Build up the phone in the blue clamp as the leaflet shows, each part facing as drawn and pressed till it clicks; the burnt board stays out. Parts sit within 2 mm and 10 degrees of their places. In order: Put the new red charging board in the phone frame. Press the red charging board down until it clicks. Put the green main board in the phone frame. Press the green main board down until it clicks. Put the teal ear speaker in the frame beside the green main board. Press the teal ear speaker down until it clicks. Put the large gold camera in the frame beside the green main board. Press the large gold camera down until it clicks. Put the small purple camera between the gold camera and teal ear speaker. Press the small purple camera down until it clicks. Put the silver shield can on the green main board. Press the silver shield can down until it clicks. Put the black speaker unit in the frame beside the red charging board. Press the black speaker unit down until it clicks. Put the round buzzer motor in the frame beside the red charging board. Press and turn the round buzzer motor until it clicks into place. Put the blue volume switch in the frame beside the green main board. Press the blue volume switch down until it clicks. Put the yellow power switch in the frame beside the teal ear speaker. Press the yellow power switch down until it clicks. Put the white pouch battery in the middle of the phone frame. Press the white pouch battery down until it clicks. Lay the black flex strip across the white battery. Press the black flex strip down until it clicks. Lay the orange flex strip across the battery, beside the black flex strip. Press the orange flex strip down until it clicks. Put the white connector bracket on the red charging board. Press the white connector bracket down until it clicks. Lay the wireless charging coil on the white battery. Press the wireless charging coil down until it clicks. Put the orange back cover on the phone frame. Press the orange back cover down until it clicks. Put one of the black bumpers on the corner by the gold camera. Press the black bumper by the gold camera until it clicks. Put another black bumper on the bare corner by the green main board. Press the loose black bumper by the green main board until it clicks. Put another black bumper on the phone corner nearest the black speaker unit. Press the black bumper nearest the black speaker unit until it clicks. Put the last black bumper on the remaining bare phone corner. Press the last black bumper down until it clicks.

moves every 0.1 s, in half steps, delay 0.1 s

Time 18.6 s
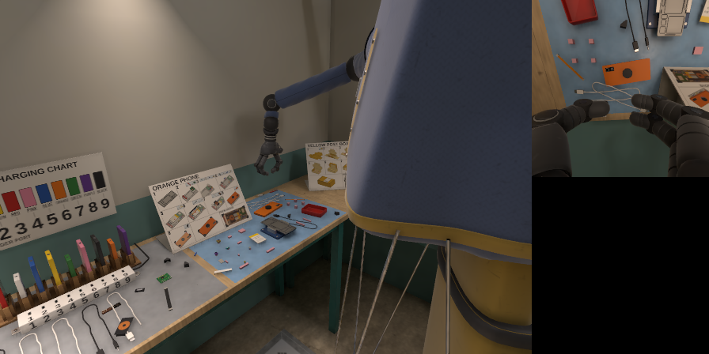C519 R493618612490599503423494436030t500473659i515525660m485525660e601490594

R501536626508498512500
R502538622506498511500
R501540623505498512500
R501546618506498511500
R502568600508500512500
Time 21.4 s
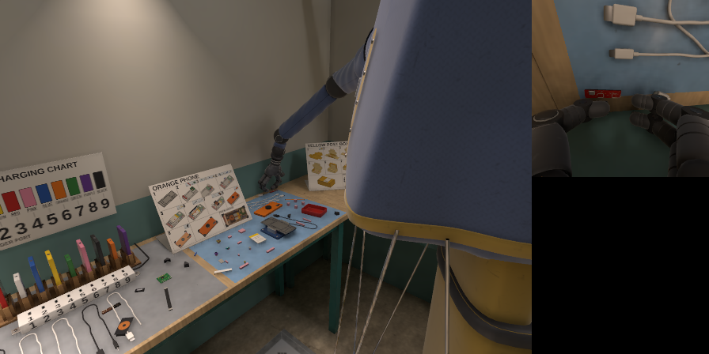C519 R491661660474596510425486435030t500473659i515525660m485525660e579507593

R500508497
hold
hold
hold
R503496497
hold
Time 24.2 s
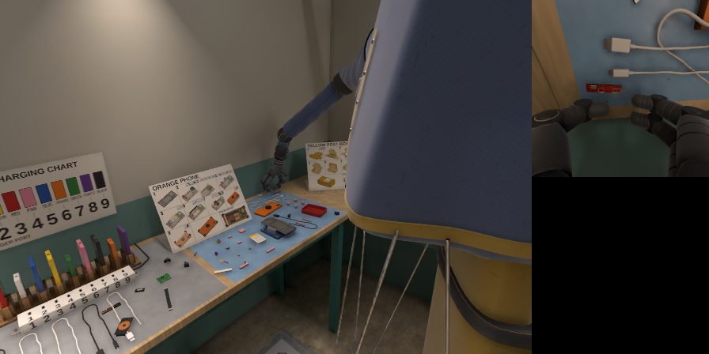C519 R496659654474596510425486435030t500473658i515525660m485525660e587504594

hold
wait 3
R508496499498502493500t500492500i500509500m500508500
R514496502496504486500t500489503i500511503m500511503
R521496503493508478500t500491503
R527494505491508474500m500505502
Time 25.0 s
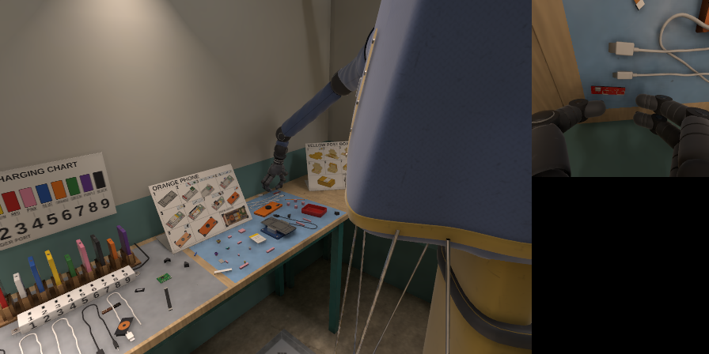C519 R499659655482598508423491437049t500463661i515535663m485534663e583504594

R524494505491508474500i500502500m500502500
R517494502493506481500
R508494499496504489500
hold
hold
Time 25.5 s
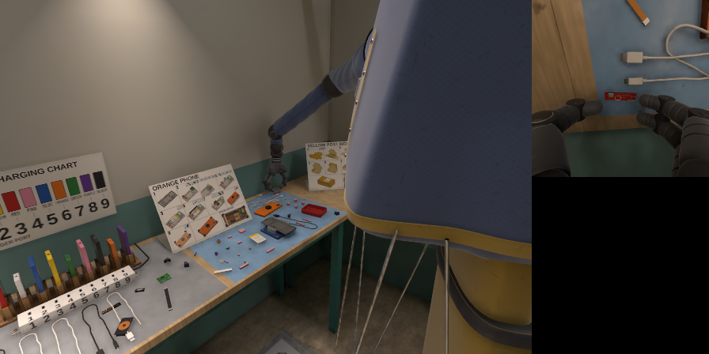C519 R503658656496600503419499441052t500462661i515536663m485536663e574506593

hold
hold
hold
hold
R501498496
R500504497
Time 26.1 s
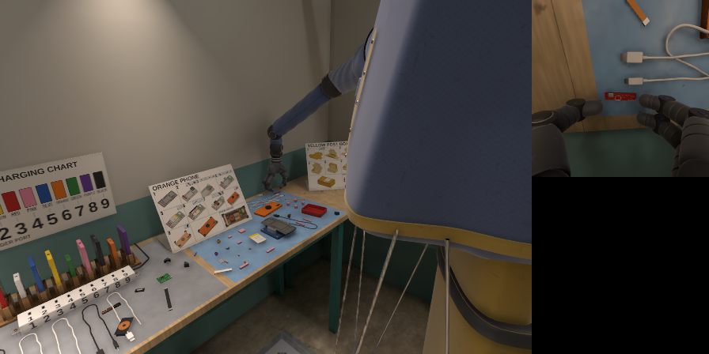C519 R503659656496600503419499441052t500462661i515537663m485536663e574506593

R500508497
R500508497
R501506498
R501506498e474512496
R501508498
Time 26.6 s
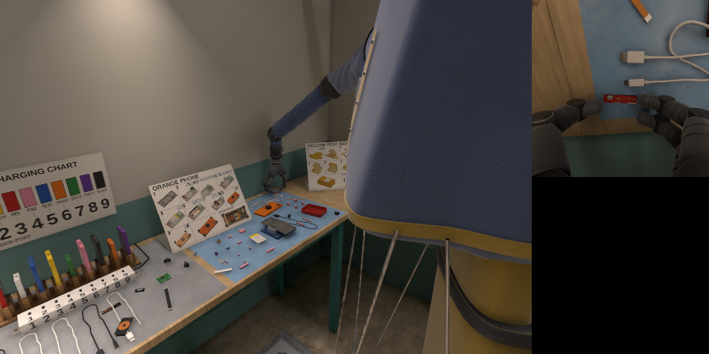C519 R503662656496600503419499441052t500462661i515537663m485536663e572508593

R500506497
R504506495
Rt500500499
R503494497
Ri500500501
Rt500500501
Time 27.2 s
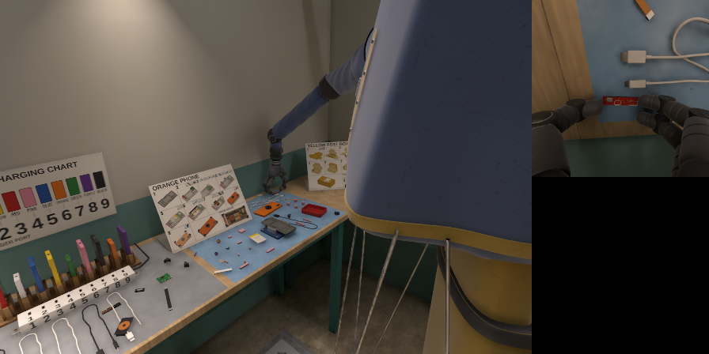C519 R503663656496600503419499441052t500462661i515537662m485536663e571508593

hold
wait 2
R503500497t500501499i500499500m500499500
R503502497t500503498i500498499m500498499
R503502497t500504498i500497499m500497499
hold
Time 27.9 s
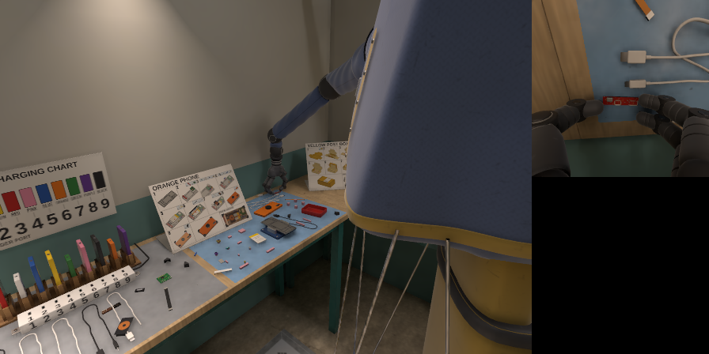C519 R502663656496600503419499441049t500464660i515536662m485535662e571508593

Ri500498500
hold
R501496498
R501480498t500501499m500499499
R502460494i500498500
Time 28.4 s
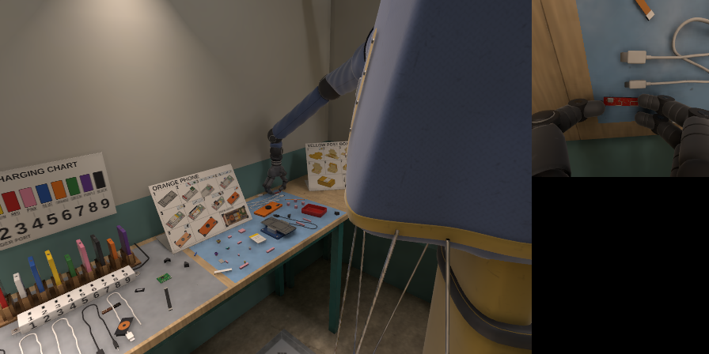C519 R503663656496600503419499441046t500466659i515535662m485534662e571508593

R504436477t500502499
R505428451t500504498i500495497m500496498
R506442415500498500500
R508468385
R510488370498496499500t500504499i500494498
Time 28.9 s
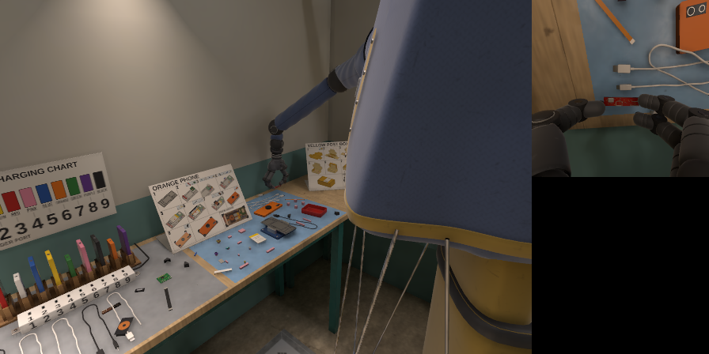C519 R504650644496600504420499441044t500466659i515535661m485530659e587498594

R508494366e535488499
R508496366498496499500t500503499i500495498m500501500e524488500
R510494365
R510494365497496500500
R511496369
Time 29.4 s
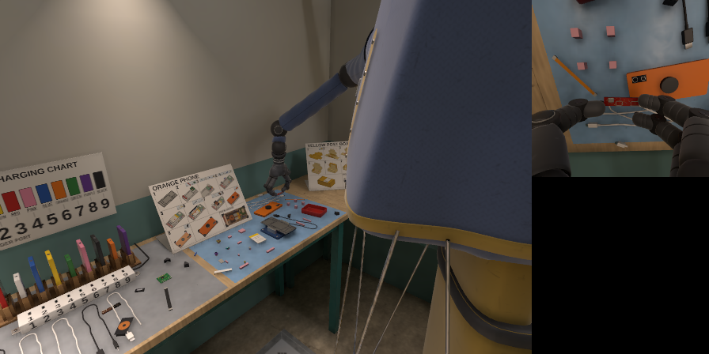C519 R506648610496600505421500439044t500466659i515535661m485530659e596495594

R510496365497496500500
R508494366
R510496368498496499500
R510496368e480506501
R510494368497496500500e477504501
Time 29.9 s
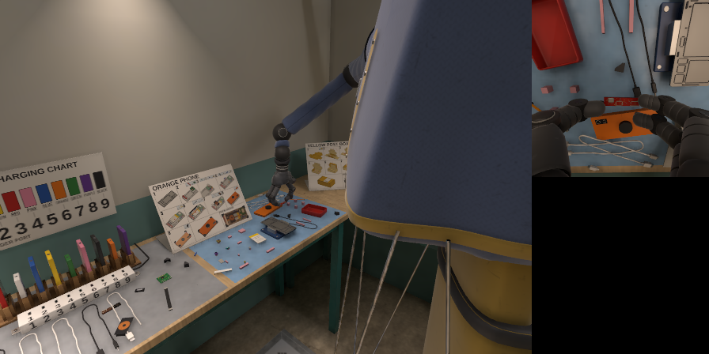C519 R508648576496600504423500436044t500466659i515535661m485530659e596497594

R508494366
R511496369
R510496370500498500500
R508498388500496500500
R505504406
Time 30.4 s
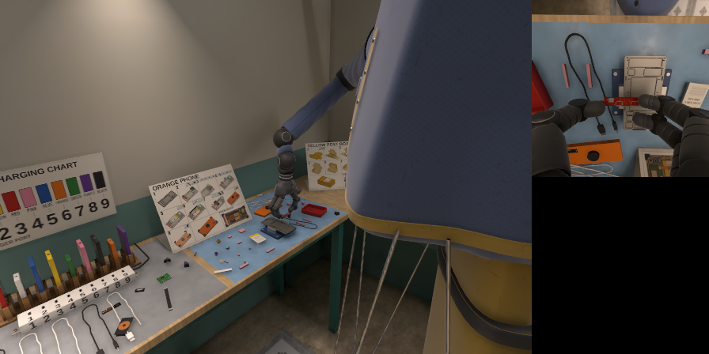C519 R511647542496600504424499434044t500466659i515535661m485530659e586502594

R504514437e464518498
R502520464e474512499
R502514486
hold
hold
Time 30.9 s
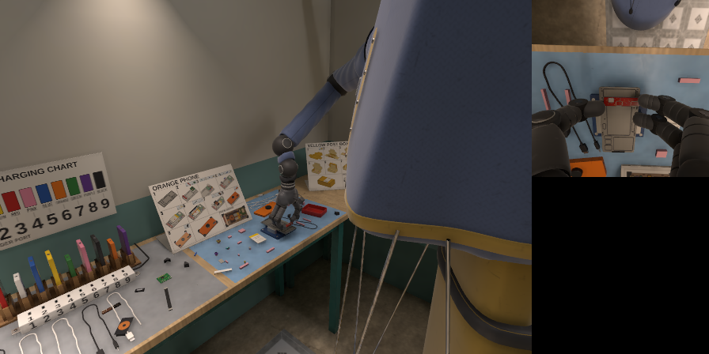C519 R511651531496600504425499434044t500466659i515535661m485530659e580505594

hold
R501496498
hold
hold
R498498499
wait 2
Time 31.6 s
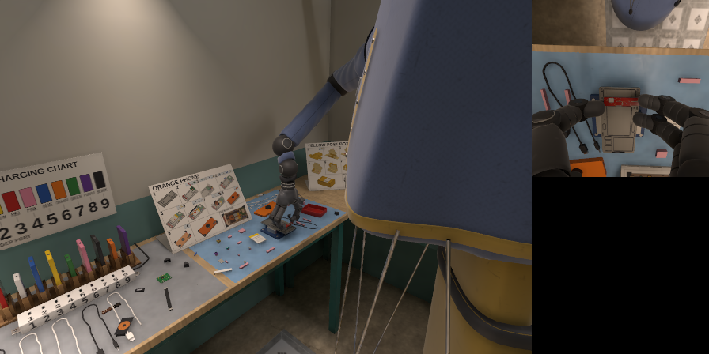C519 R511651531496600503425499434044t500466659i515535661m485530659e580505594

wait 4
R505504497497500497500
R508512497494498498500
R510516498493498496500
R508514499494498498500
R505506497
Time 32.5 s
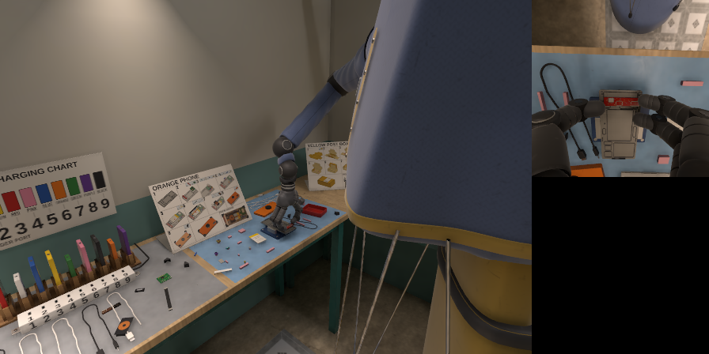C519 R512654531498600499426498433044t500466659i515535661m485530659e580506593

R503500497498500499500
hold
hold
hold
hold
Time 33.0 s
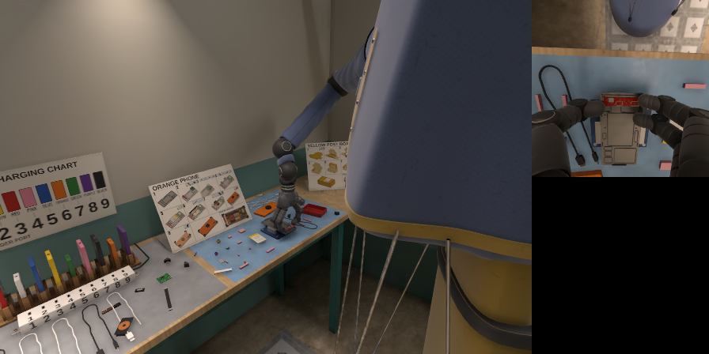C519 R513654531499600498426498433044t500466659i515535661m485530659e580506593

R501500498
R501502498
R503504497
R503504497
R501504498
R501504498
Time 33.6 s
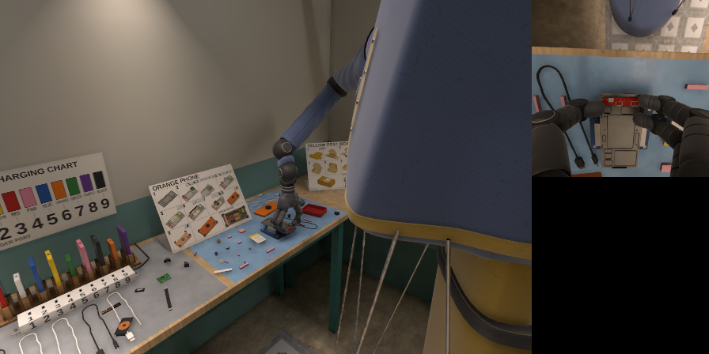C519 R513656531499600498426498433044t500466659i515535660m485530659e580506593

R501496498
hold
hold
hold
hold
hold
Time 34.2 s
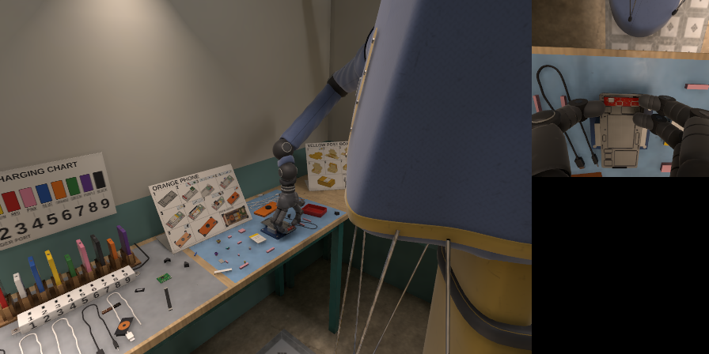C519 R513655531499600498426498433044t500466659i515536660m485530659e580506593

Rt500502500i500496499
Rt500501500i500499500
Rt500499500i500501502m500501500
Rt500497500i500503504m500503500
Rt500496501i500503505m500504501
Ri500504505
Ri500505505
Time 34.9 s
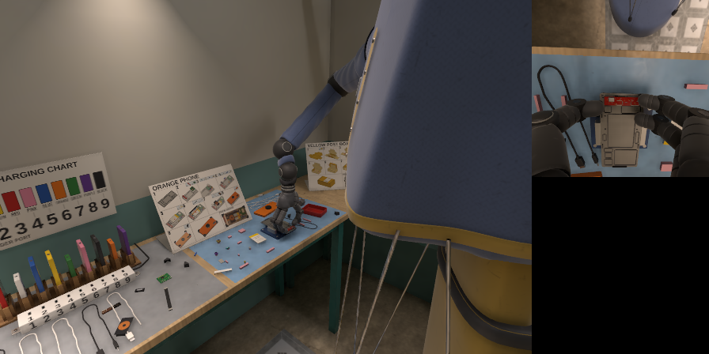C519 R513655531499600498426498433049t500463659i515535663m485534660e581506593

R501500498i500506505
R501496498i500507505
R500488497i500508505
R501482496i500509504
R498486496
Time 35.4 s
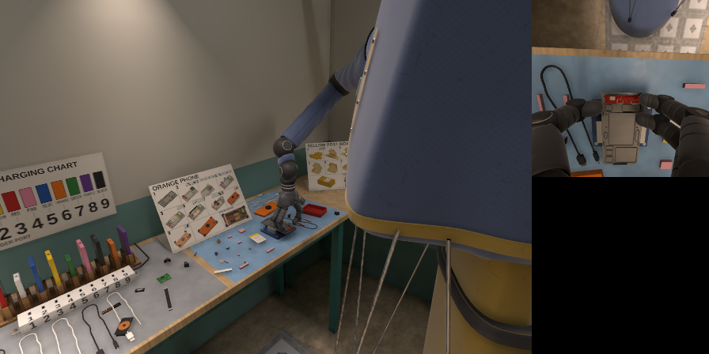C519 R513653531499600498426498433053t500462660i515542669m485534660e582505594

R500492497t500499501i500498497m500502502
Ri500493494
Rt500500501
R501498496t500504497i500494494m500497498
R499496492t500501501i500499501m500499500
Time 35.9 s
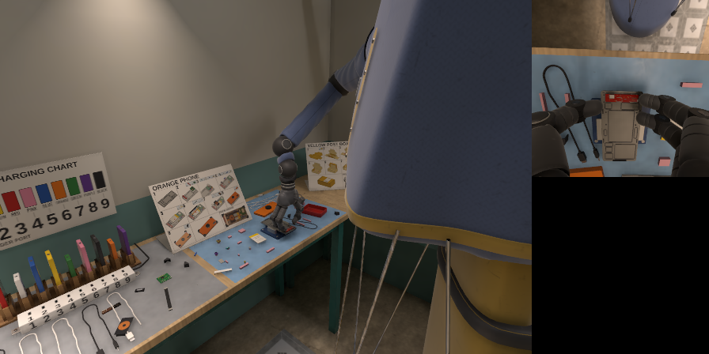C519 R513652531499600498426498433050t500463660i515536663m485535662e581505594

R495494485500498500500t500502500i500499501m500498499
R490494472499492502500i500500499m500501500
R485496463496484505500t500501500i500497497m500499499
R484498457495474506500t500502500i500497497m500498498
R485500460492470506500t500500499i500501500m500500499
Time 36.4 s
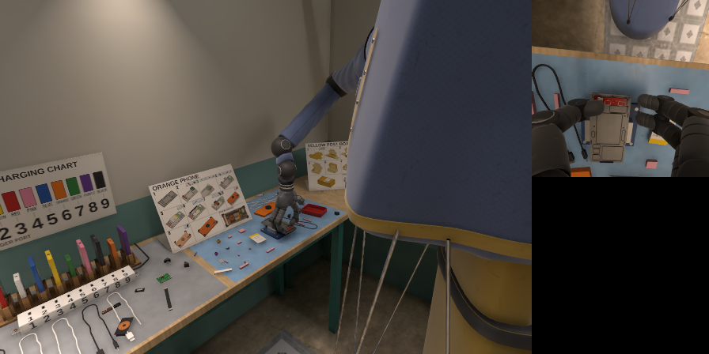C519 R510652524497600496434495425046t500465661i515533661m485534660e578507593

R490506475492472506500t500502497i500499499m500498499
R497510492495480506500t500501498m500499500
R501516498t500499500i500497499
R503518497t500499500i500499500
R501518496
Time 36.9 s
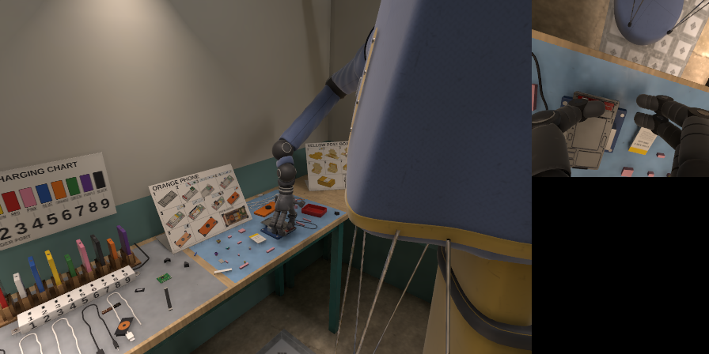C519 R508655521495599492446490417043t500466657i515532660m485532659e578508593

R501522496
Rt500499503e496502499
Rt500500504
R501506496t500500505
R501494496495500503500
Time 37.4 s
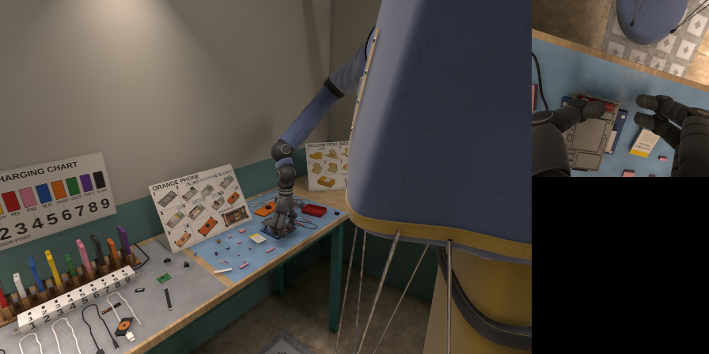C519 R508655522496600494446492416043t500467656i515532660m485532659e575508593

R501484496t500499506
R503480497t500498504
R503482497
Rt500500498
hold
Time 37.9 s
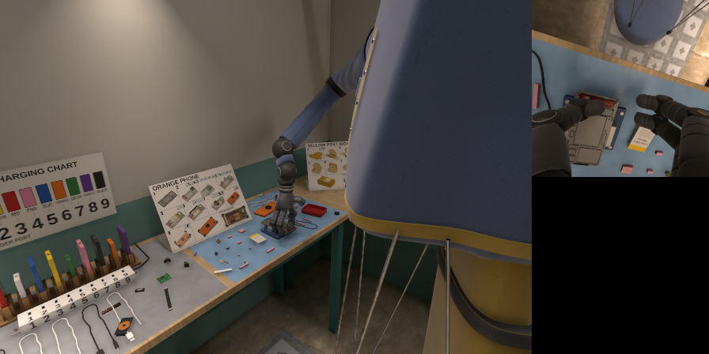C519 R508652521494599491446490417044t500465661i515532660m485532659e578507593

hold
Rt500500499
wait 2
R488490489
R470482482
R446484471
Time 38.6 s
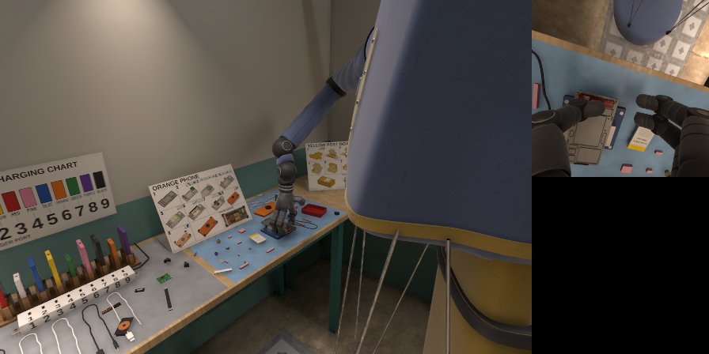C519 R507651520494599491446489417044t500466659i515532660m485532659e576507593

R424490460501502498500
R403494450503506497500
R389492442503506497500e371524474
R386494439503506497500e369522467
R387494441504508498500e371516462
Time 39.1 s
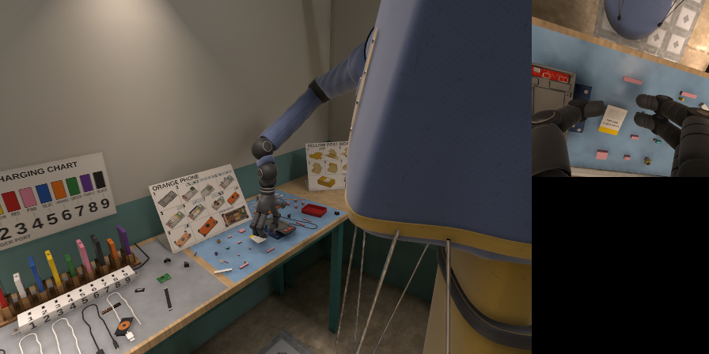C519 R483650509495600492443491418044t500466659i515532660m485532659e547513587

R388494439504508498500
R385492440504508498500
R385492439501508498500
R385492439501508498500e388510439
R387494441504508498500
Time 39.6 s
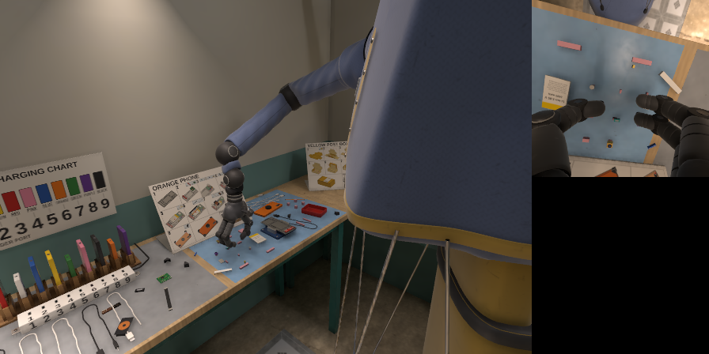C519 R453649494497600494437494423044t500466659i515532660m485532659e515517573

R385494439504508498500
R386494439503508500500
R384494441503508500500
R386492442504508501500e407506415
R387494441506506500500e406498410
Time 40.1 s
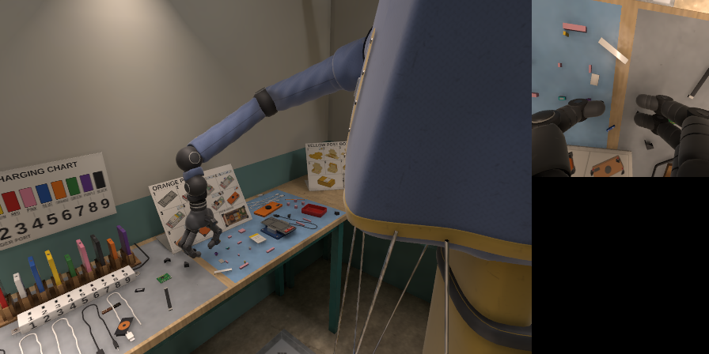C519 R423648479499600497431497427044t500466659i515532660m485532659e489520553

R386496439504506498500
R391506442503506500500
R415526455502506501500
R446546471503504503500
R475550486
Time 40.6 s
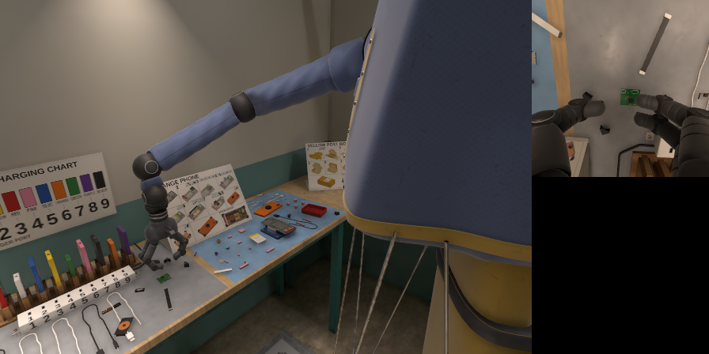C519 R396652466501600499427500431044t500466659i515532660m485532659e471524530

R494540495
R503522500
hold
hold
R503498500500500500500
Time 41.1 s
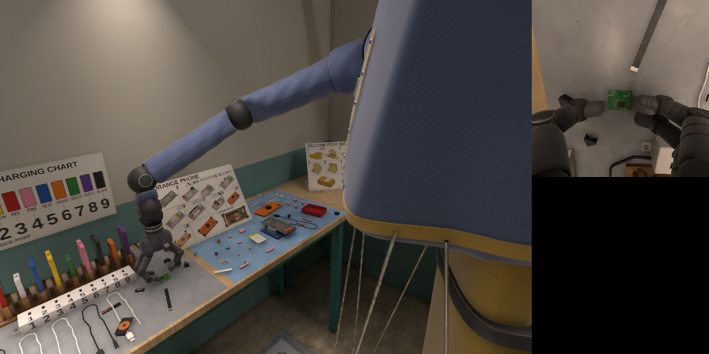C519 R394659465500600500427500431044t500466659i515532660m485532659e470527528

hold
hold
hold
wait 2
R501500496
R501504496500498500500
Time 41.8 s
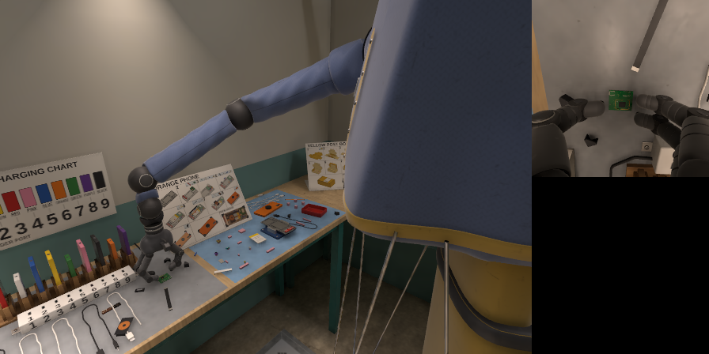C519 R394659465500600500427500431044t500466659i515532660m485532659e470527528

R502508494
R503508497500498500500
R503508497
R500508497
R501510496
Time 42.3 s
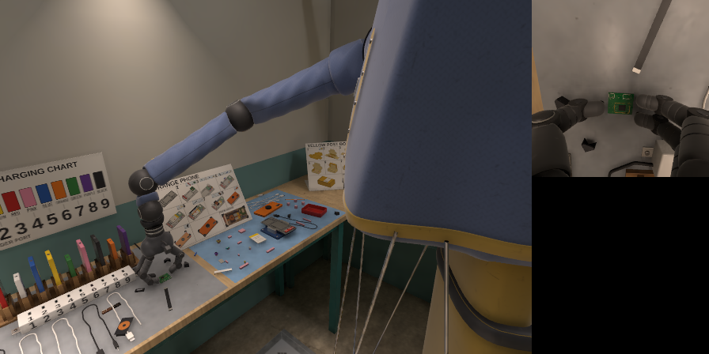C519 R395662464500600499428500430044t500466659i515532660m485532659e471529527

R501508496e495502490
R501508498
hold
hold
R501498498i500501500
hold
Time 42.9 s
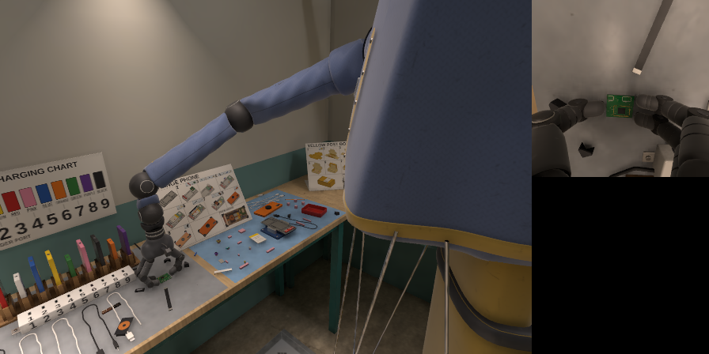C519 R395664464500600499428500430044t500466659i515532660m485532659e470529526

hold
Ri500501501
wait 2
Rt500506500i500495500m500496500
R503498497
Ri500495500m500496501
Rt500503500i500495500m500496500
Rt500498500i500500501m500501500
Rt500500499i500499499m500499499
Rt500501498i500498499m500499499
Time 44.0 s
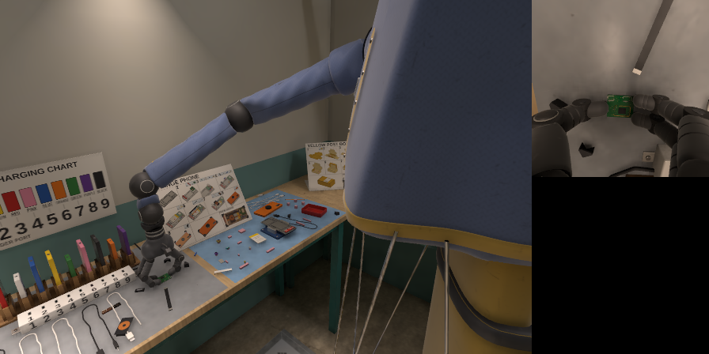C519 R395664464500600499428500430035t500470658i515527660m485528659e470529526

hold
Rt500503500i500497500m500498500
Rt500503500
Rm500497500
Rt500503499i500497499
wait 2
R501478498
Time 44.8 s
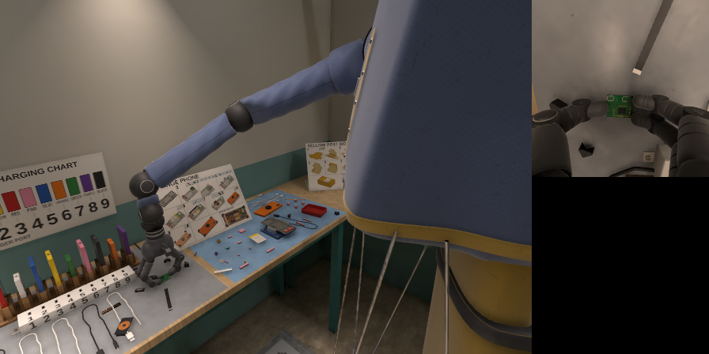C519 R395664464500600499428500430034t500471659i515527660m485527660e470529526

R504458501
R518436513
R539434529
R566448558
R589472578e564476591
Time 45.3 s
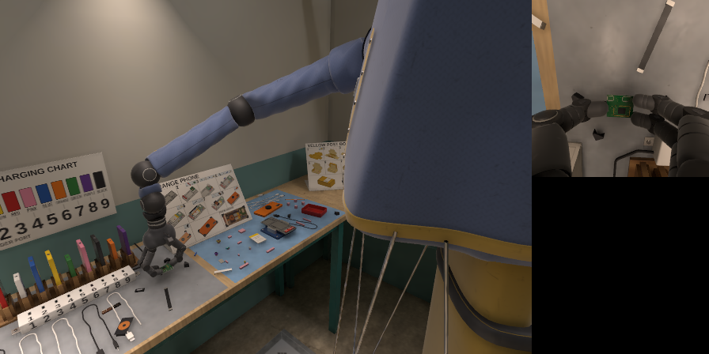C519 R400652469499600500428499430034t500471659i515527660m485527660e476522538

R604488588
R601494586
R601496586
R602496587e593486582
R604496588e596480579
